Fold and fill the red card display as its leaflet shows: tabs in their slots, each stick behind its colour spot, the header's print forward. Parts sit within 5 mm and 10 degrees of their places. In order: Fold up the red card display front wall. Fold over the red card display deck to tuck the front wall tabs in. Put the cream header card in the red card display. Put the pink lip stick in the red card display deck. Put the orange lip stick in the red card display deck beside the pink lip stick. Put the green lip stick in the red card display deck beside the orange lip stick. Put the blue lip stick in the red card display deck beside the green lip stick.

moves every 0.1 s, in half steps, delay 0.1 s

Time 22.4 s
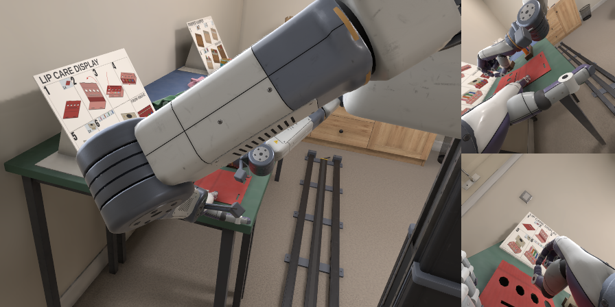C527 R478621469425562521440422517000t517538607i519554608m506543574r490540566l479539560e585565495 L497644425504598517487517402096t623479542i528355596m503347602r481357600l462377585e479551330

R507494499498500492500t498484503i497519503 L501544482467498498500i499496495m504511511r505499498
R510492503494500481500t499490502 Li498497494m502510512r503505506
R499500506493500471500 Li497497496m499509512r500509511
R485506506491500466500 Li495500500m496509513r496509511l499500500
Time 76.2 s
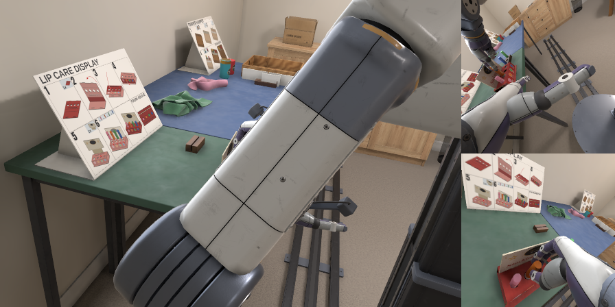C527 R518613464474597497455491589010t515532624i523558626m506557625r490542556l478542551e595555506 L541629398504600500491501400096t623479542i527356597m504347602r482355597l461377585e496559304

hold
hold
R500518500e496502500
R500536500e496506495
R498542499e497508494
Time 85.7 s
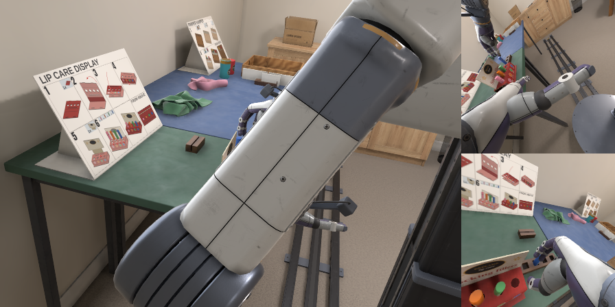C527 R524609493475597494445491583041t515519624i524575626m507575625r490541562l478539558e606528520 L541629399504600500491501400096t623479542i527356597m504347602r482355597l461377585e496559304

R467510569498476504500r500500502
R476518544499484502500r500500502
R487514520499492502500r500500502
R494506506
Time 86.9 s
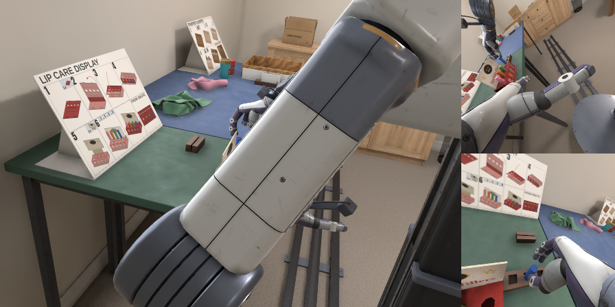C527 R519617506475596488433492574031t515523624i524569625m506570625r490541565l478539559e608523522 L541629398504600500491501400096t623479542i527356597m504347602r482355597l461377585e496559304

R500516500t500504500i500496500m500496500
R500508500t500504500i500496500m500496500
R500506500t500504500i500496500m500496500
Rt499504500i500496500m500496500
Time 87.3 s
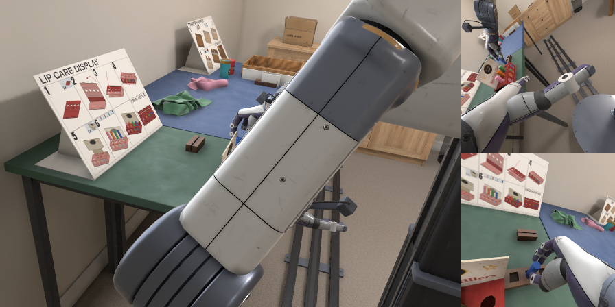C527 R519620506475596489433491574022t516528624i524564625m506565625r490541565l478539559e607525521 L541629398504600500491501400096t623479542i527356597m504347602r482355597l461377585e496559304

R500502500t499504500i500496500m500496500
Rt500504500i500496500m500496500
Rt500502500i500496500m500496500
Rt500499500i500501500m500496500
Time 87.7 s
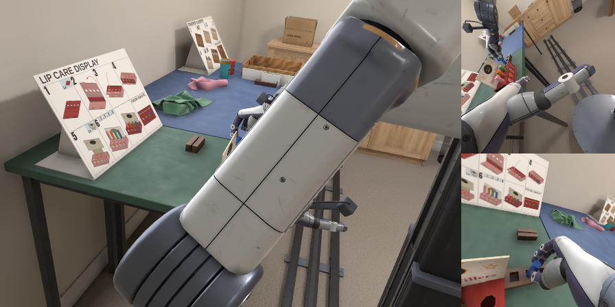C527 R519620506475596489433491574014t515531625i524560625m506560625r490541565l478539559e607526521 L541629398504600500491501400096t623479542i527356597m504347602r482355597l461377585e496559304

Rt501506498i499498499m500499499
Rt502516495i498494498m500496498r500500498l501500498
Rt502520493i498491497m500494496r500500497
Rt501517495m500493497l501501497
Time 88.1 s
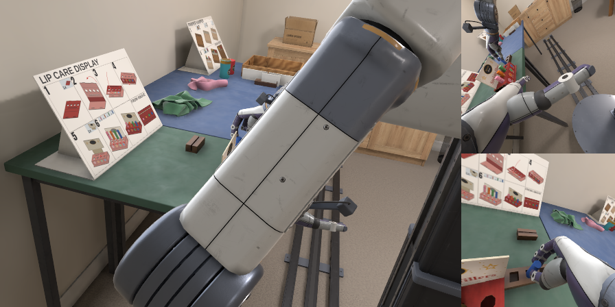C527 R519620506475596489433491574012t515533624i523560625m506560625r490541564l479539558e607526521 L541629398504600500491501400096t623479542i527356597m504347602r482355597l461377585e496559304

Rt501516495i499490497r500500497
Rr500500497l501500498
Rl500500498
R500488500m499492497r500500497l500500498
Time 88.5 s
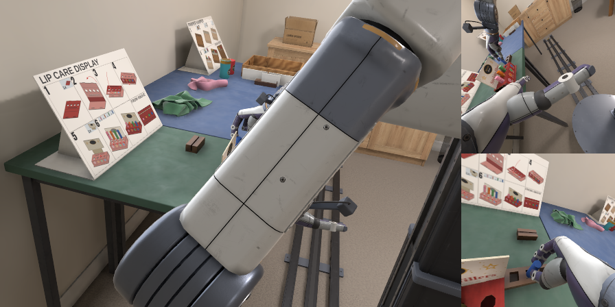C527 R519620506475596489433491574011t515534624i524560625m507560625r490541561l479540555e607526521 L541629398504600500491501400096t623479542i527356597m504347602r482355597l461377585e496559304

R500466500
R502442496501502498500r500501497l500501498
R510424485501506498500
R520430463501514498500
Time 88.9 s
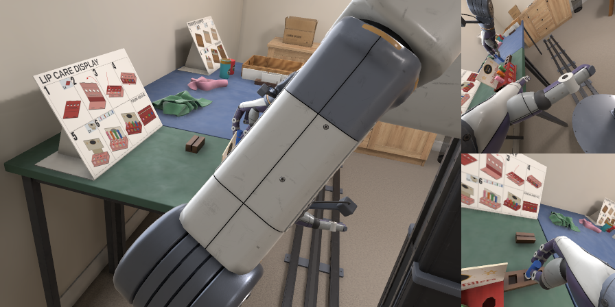C527 R519613505475596489434492575011t515534624i524559625m506559625r490541558l479541553e608522522 L541629399504600500491501400096t623479542i527356597m504347602r482355597l461377585e496559304

R533458438501524498500t502517494r499501499l500501498
R530488419504528497500t503520493i497489496m500492496
R512506411504528497500t503522491i497488495m500490495r500501499e463586480
R495516417502522496500t503523491i497487495r500501499
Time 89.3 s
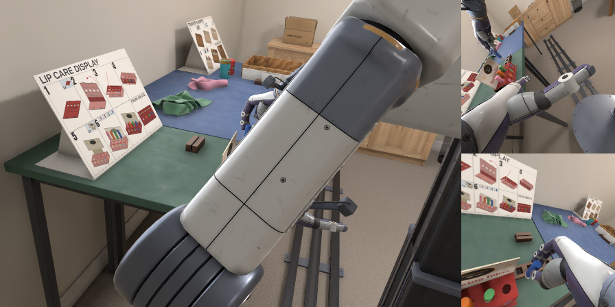C527 R525605493475597495447491584010t515534624i524560625m506559625r490542556l478542551e609522522 L541629398504600500491501400096t623479542i527356597m504347602r482355597l461377585e496559304

R487526440501514498500
R491530466501508498500
R497520485
hold
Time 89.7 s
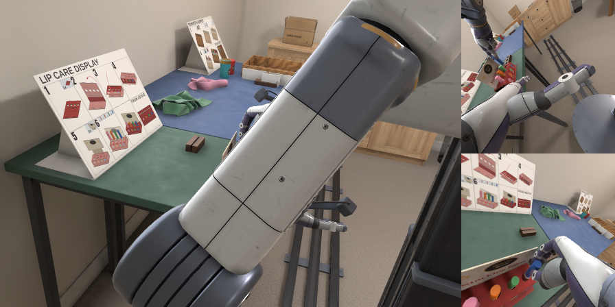C527 R523610482476597498455491589010t515534624i524559625m507559625r490543556l478542551e602537517 L540629398504600500491501400096t623479542i527356597m504347602r482355597l461377585e497559304

hold
hold
R501504498502500501500
R502508496503500504500
R502514496
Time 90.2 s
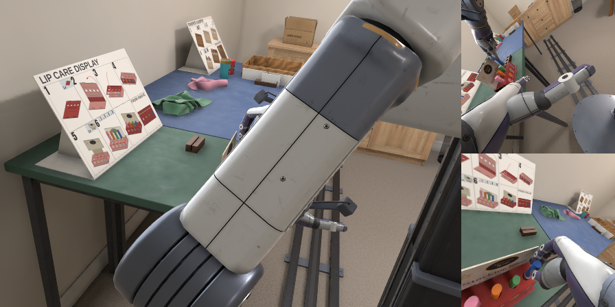C527 R523610482476597498455490589010t515534624i524559625m507559625r490543556l478542551e601539516 L541629398504600500491501400096t623479542i527356597m504347602r482355597l461377585e497559304

R501516498
R501512498
hold
hold
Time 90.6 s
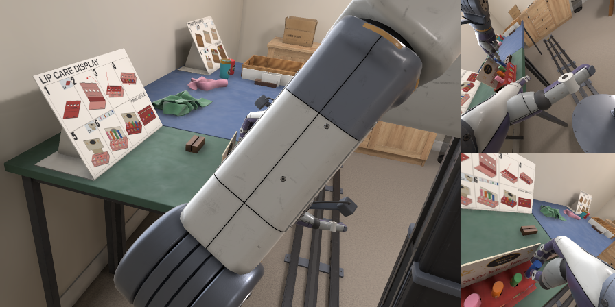C527 R523613482475597499455489589010t515534624i524559625m507559625r490543556l478542551e601540515 L541629398504600500491501400096t623479542i527356597m504347602r482355597l461377585e497559304

hold
R500518500
R499536502
R500542500
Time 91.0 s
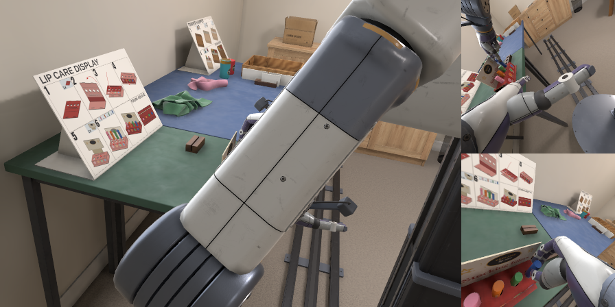C527 R523615482475597499455489589010t515534624i524559625m507559625r490543556l478542551e601541515 L541629398504600500491501400096t623479542i527356597m504347602r482355597l461377585e497559304

R498534499
R500520500
R500508500
hold
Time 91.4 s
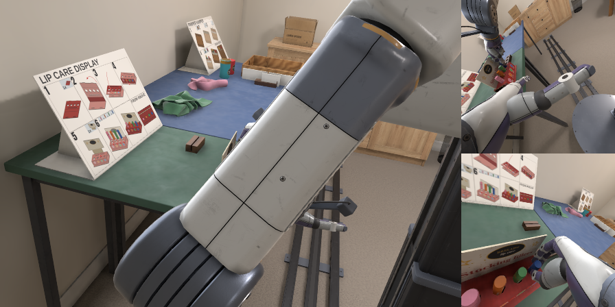C527 R523621482475597499455489589010t515534624i524559625m507559625r490543556l478542551e601544513 L541629398504600500491501400096t623479542i527356597m504347602r482355597l461377585e497559304

hold
R500500500500498500500t502517494i498490496m499492496
R500500500500496500500t501506498i499497499m500497499
R500498500500498500500t500499500i500501500m500501500
R500490500500502500500t500497500i500503500m500504500
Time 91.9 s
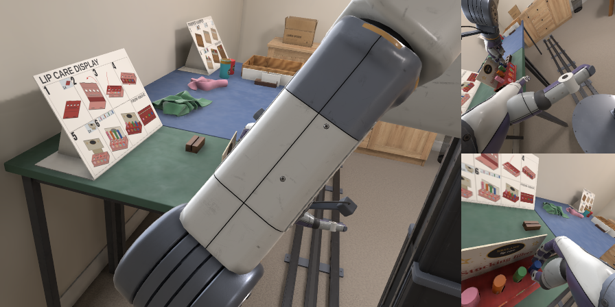C527 R523621482475597499454489588012t515533624i524560625m506559625r490543556l478542551e601544513 L541629398504600500491501400096t623479542i527356597m504347602r482355597l461377585e497559304

R499464502t500496500i500505500m500505500e496484512
R501438510500498500500t500486500i500514500m500515500r500498504l500498504
R511434538500484500500t500488500i500512500m500513500r500499504l500499503
R520446572500472500500t500492500i500507500m500508500r500498507l501498505
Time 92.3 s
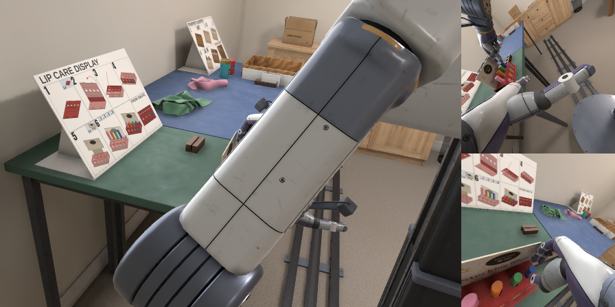C527 R523613483475597498453489588032t515524624i524570626m506570625r490541558l478540553e601540515 L541629398504600500491501400096t623479542i527356597m504347602r482355597l461377585e496559304

R520464597500462500500
R516474609500460500500r500500504l500500502
R509478617500460500500r500500502l500500502
R504478618500462500500r500500502
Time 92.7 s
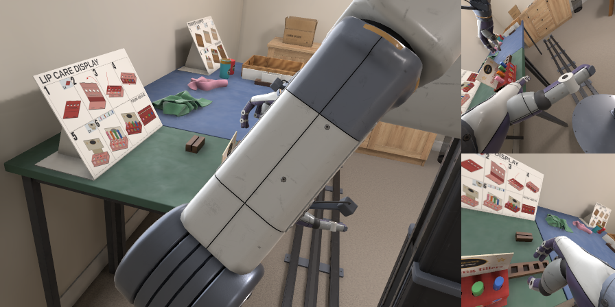C527 R527606502476597493433489573041t515519624i524574625m506575625r490541564l478540556e611516522 L541629399504600500491501400096t623479542i527356597m504347602r482355597l461377585e496559304

R502480613500464500500l501499502
R503484595499468502500r500500501l500500502
R504490559499480502500
Rl500500501
